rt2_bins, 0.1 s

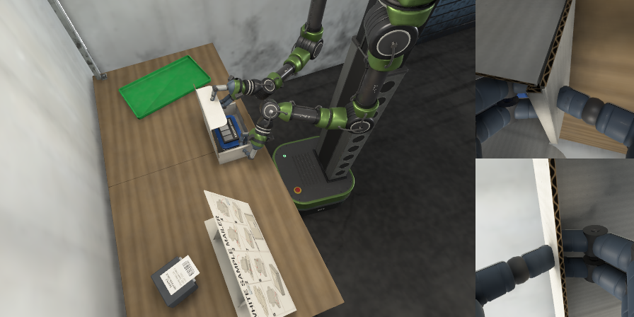R 590 5 238, 97 6 -25, -25 -1 -97, 0, tips 0 -7 126, 12 6 130, -12 7 129. L 497 153 56, 53 -17 -83, 3 98 -18, 3, tips 0 9 127, 12 -12 129, -12 -12 129. Base. Camera 625 822 1114, -8 -51 -86, -97 23 -5

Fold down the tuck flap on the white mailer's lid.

0 133 128 123 130 112 129 255 128 128 129 128 128 128 128 128 128 128 128 128 128 128 128 255 128 128 128 128 128 128 128 128 128 128 128 128
